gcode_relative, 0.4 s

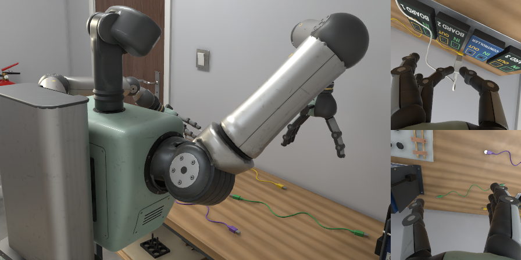R 506 -294 1079, 0 0 -100, 0 100 0, 126, tips 0 -75 145, 23 74 147, 0 74 147, -23 74 147. L 730 343 914, 66 -32 -68, 10 93 -34, 9, tips 0 16 144, 23 -76 146, 0 -11 146, -23 -77 145. Base. Camera -479 -640 1427, 76 58 -30, 61 -79 4

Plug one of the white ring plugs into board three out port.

T2 G91 G1 X58.0 Y77.0 Z-18.2 A8.4 B-6.8 C-4.4 S0.0
T2 M100 (thumb) 0.0 0.3 0.4
T2 M100 (middle) 0.0 -0.1 0.1
